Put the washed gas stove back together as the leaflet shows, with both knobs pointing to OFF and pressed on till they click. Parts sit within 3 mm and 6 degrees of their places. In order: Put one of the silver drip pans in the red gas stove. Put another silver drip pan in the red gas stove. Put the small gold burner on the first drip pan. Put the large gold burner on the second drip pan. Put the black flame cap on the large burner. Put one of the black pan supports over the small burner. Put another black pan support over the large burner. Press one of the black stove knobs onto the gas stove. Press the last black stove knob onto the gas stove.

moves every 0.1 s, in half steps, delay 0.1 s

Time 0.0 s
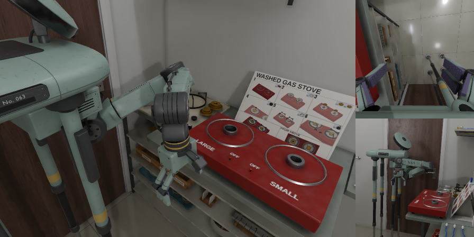C532 R507616350513599499427509432120e501572439

hold
B499497500
B496490500
B493481500
B490473500
B488468500
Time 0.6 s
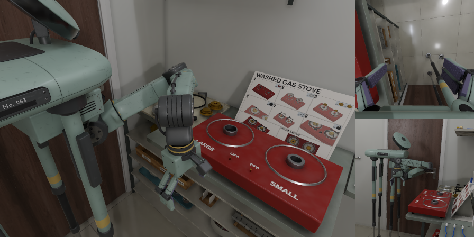C532 R511616345513599499427509432120e503572435

B487466500
B488467500
B490473500
B493481500
B496490500
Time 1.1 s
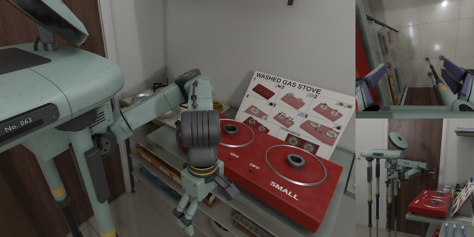C532 R521616330513599500427509432120e514572421

hold
hold
hold
hold
hold
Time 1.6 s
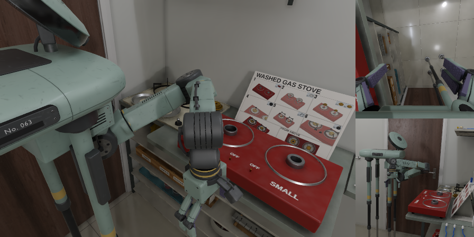C532 R522616329513599499427509432120e516572418

hold
R496500522500496500460
R491502547502492501460
R484502577504488501460
R482502593504484499460e460502580
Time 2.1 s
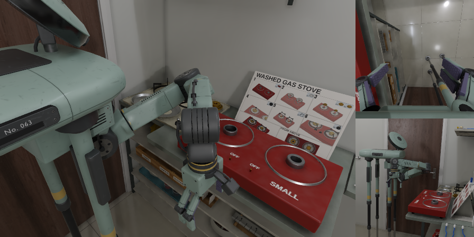C532 R520616336513599501430510429113e514572423

R481504603504482499460e450502588
R478504604506482500460
R477502608506482500460
R480502607506482500460
R480502605508482500460e429508573
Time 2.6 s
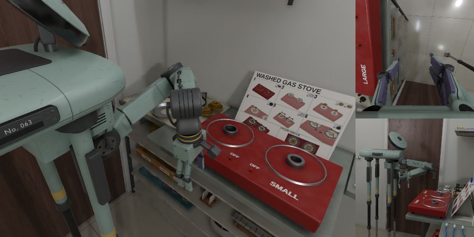C532 R515617364514599507443514419069e501575446

R479504602510482501460e405482570
R478504604510480501467e398484564
R480502607510480501500e393490561
R480502605508482500500e388490549
R478502606511482499500e389500545
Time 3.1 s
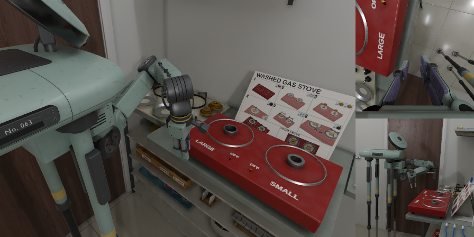C532 R510618393512598516458520412024e476575465

R478502604511482499500e385492531
R481504603510482501500e391498525
R478504604510482501500e390496514
R478502604510482501500e393494504
R480502607510482501500e406506502
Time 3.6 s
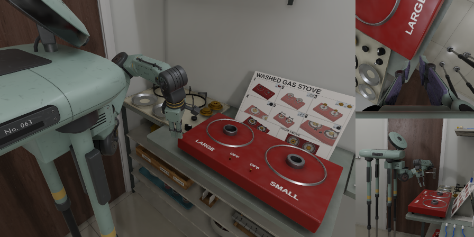C532 R504619422509596526473528408022e445575474

R480502607510482501500e410502495
R480504605508482500500e410492487
R480502605508482500500e424502489
R480504605508482500500e440516493
R481508603508482500500e449522496
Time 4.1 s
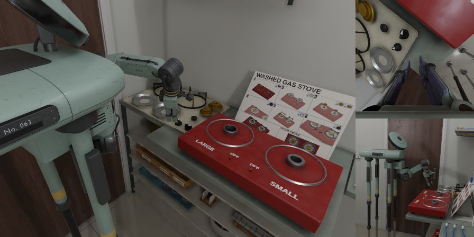C532 R498619450502594534489534407022e420575473

R480510605509482498500e448504485
R480512605509482498500e448484477
R482516599507484498500e461494483
R484522593507484498500e473512494
R489528566507488498500e485516500
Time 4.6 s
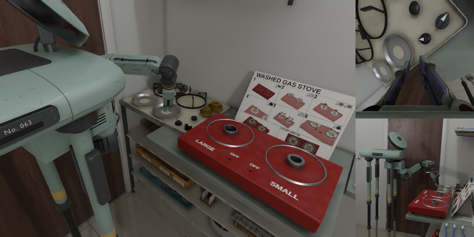C532 R492623479497592540505540408022e406577469

R496528536504492499500
R499518516502496499500
hold
hold
hold
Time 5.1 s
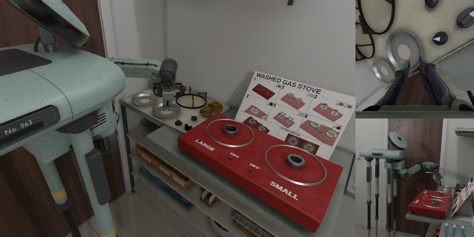C532 R491628486495591542510542410022e404580469

hold
R505518504
R506538508
R504550507
R503552503
R502548501
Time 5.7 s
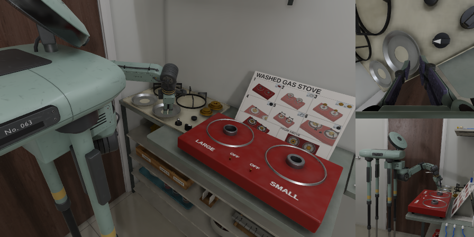C532 R492635487495591542510542410022e404583471

R500540500
R499526502
R499514504500500500478e500500500
R499506504
R499506504
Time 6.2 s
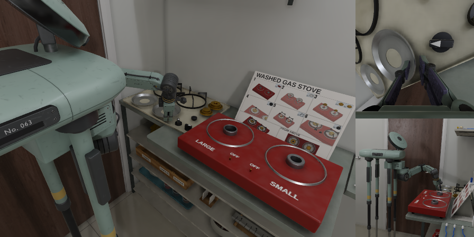C532 R492644488495591542510542410022e405587472

hold
hold
hold
hold
hold
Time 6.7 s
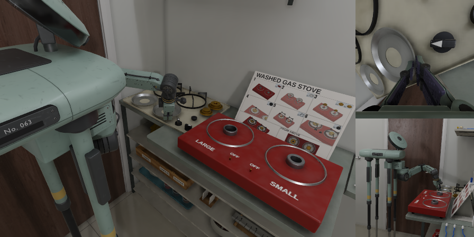C532 R492644488495591542510542410006e404587472

hold
R501490498508500502500
R501478498516500503500
R501464496526502503500
R501450496530502503500
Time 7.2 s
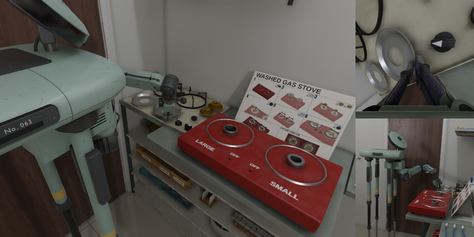C532 R492642488494587548510549413004e406584472

R507428491520506502500
R518410482508514502500
R538418461499518502500e526458491
R557436439496518501500e550462500
R569456428496518501500e569468505
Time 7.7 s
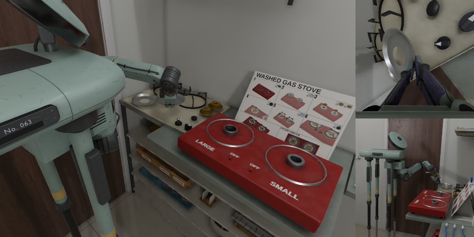C532 R496623483499580560501560420004e409573469

R575468422496520501500e579472506
R575480422498520501500e584476505
R578486418498520499500e589478501
R578490418496520499500e588480496
R576492418496520499500e590482491
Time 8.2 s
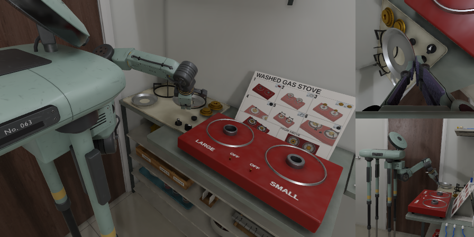C532 R516615462508582557486558419004e431566470

R578494418498520499500e599504497
R578496418498520499500e607520497
R578496418499520498500
R576496418501520498500
R576494416501522498500
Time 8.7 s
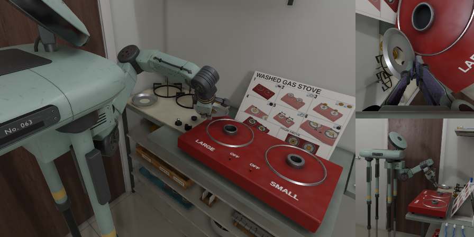C532 R537613439518583553472556422004e458566468

R578496418499522498500e582492459
R578496418499520498500e577492456
R578494418501520496500e576494451
R578494418503520497500e582516455
R578496418503520497500e586532454
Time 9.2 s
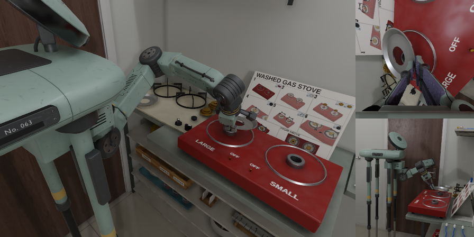C532 R558612417529583548458556429004e481564456

R575500420501520496500e575524449
R576498418501520496500e565510442
R578500418504520495500e560506436
R577504420504520495500e553508438
R575510422504520495500e552512434
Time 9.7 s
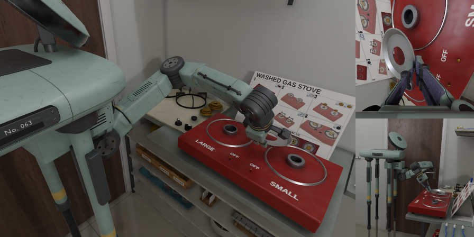C532 R579611394539581544447559439004e502569440

R572516425504520495500e547516439
R553524445503516497500e534518456
R529526471503510497500e517512478
R513518489e506506493
hold
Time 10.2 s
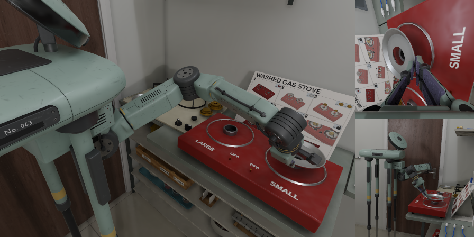C532 R594616377547579541440562449004e513572426

R500500500500502500500
hold
hold
R496512507499500496500
R494526513500500494500
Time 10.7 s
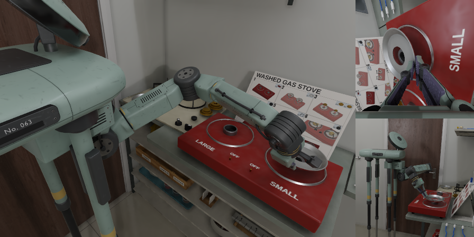C532 R595617377548578540440562450004e513573426

R495532511
R499530504
R498528499
R499528502
R501518502
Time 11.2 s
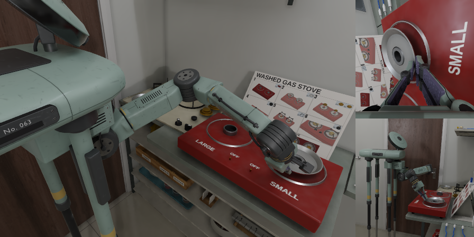C532 R594624378550577540442564450004e513576429

hold
hold
hold
R500498500
R502496501500500500511
R502494501
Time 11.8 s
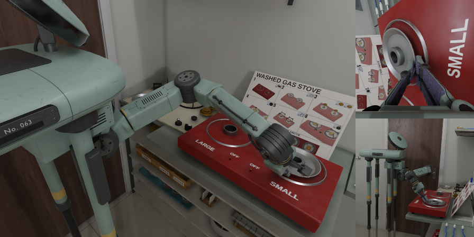C532 R594627379550577540441564450004e513577430

R500494500
hold
R499496498
R488480490
R476462489498498499505
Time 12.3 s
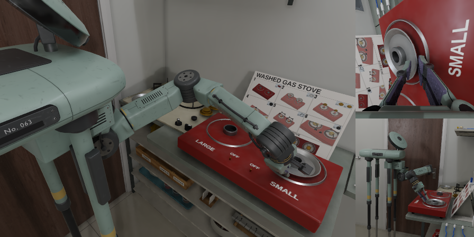C532 R594625379550577540441563450017e513576429

R461456514496490501500e477470516
R447464545491484502500e463474541
R436478571489480503500e451484563
R431492580488480505500e444494571
R430498584490480505500e440498572
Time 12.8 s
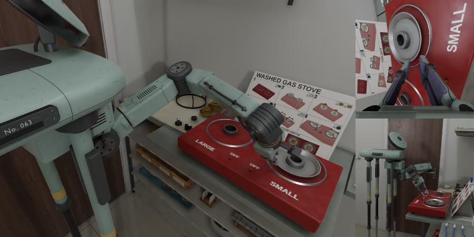C532 R582616386545580540447560440022e505571438

R428500585491478504500e436502571
R425502587491478504500e433504568
R428504585491478504500e430508563
R428506583492478506500e427510558
R426506585492476506500e422512555
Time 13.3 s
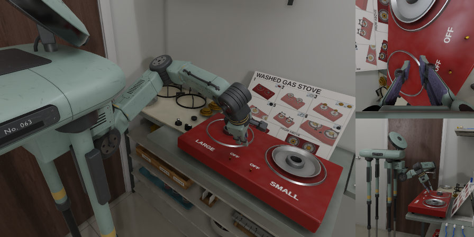C532 R562616408536585540458552426022e487571457

R428504583493478504500e419512551
R428504585493478504500e413514548
R425504587493476504500
R426504583494476505500
R428504585494478505500
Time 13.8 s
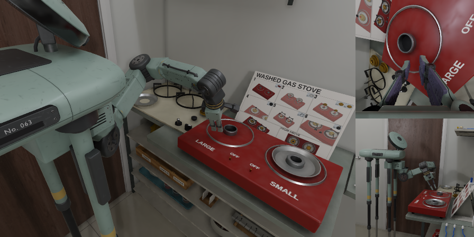C532 R543617431525589539472545415022e464575470

R426504585494478505500e402510522
R426504583497476503500e394482505
R429502581497476503500e401482498
R428502583496478505500e406502500
R429504581496478505500e419514500
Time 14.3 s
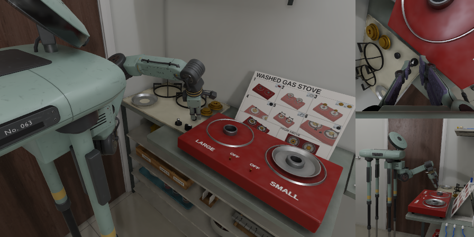C532 R523618454514591539490541409022e437576475

R429504581499478504500e422518496
R429502581499478504500e419498485
R428502583499476504500e420478473
R428502583499476504500e430488476
R429502581501478504500e441502481
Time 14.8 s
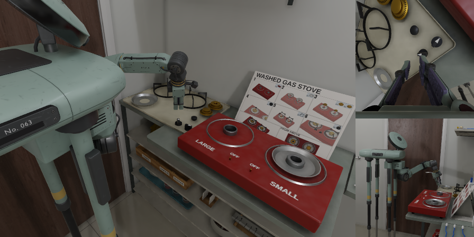C532 R503619477502592539508538408022e414577472

R429504581501478504500e446512485
R429506581501478502500e453512484
R426506583501476502500e457510483
R429508581503478505500e467508486
R431512580503478505500e472508488
